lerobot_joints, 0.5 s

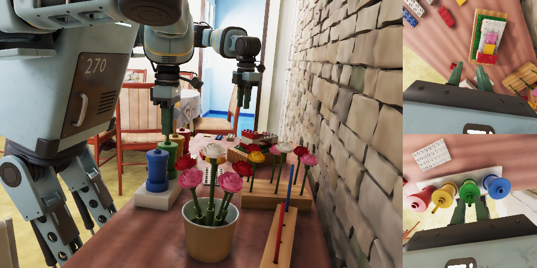R joints 116 15 -108 125 -93 74 -74, 298 -26 180, 0 -1 -100, 6 -100 1, 22. L joints 115 56 -103 104 91 -82 85, 478 312 211, 0 1 -100, 62 -79 -1, 32. Torso joints 468. Base. Camera 549 -764 381, -20 94 -26, 98 22 4
{"right_j1.pos": 115.7, "right_j2.pos": 15.0, "right_j3.pos": -107.7, "right_j4.pos": 125.4, "right_j5.pos": -93.5, "right_j6.pos": 73.6, "right_j7.pos": -73.7, "right_grip.pos": 20, "left_j1.pos": 114.5, "left_j2.pos": 56.5, "left_j3.pos": -102.8, "left_j4.pos": 104.1, "left_j5.pos": 91.0, "left_j6.pos": -82.0, "left_j7.pos": 85.4, "left_grip.pos": 29, "t1.pos": 467.8, "forward.pos": 0.0, "left.pos": 0.0, "turn_left.pos": 0.0}

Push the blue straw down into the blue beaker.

{"right_j1.pos": 120.3, "right_j2.pos": 20.5, "right_j3.pos": -101.8, "right_j4.pos": 120.4, "right_j5.pos": -84.3, "right_j6.pos": 78.4, "right_j7.pos": -85.2, "right_grip.pos": 25, "left_j1.pos": 114.5, "left_j2.pos": 56.4, "left_j3.pos": -102.8, "left_j4.pos": 104.0, "left_j5.pos": 91.0, "left_j6.pos": -81.9, "left_j7.pos": 85.4, "left_grip.pos": 29, "t1.pos": 467.9, "forward.pos": 0.0, "left.pos": 0.0, "turn_left.pos": 0.0}
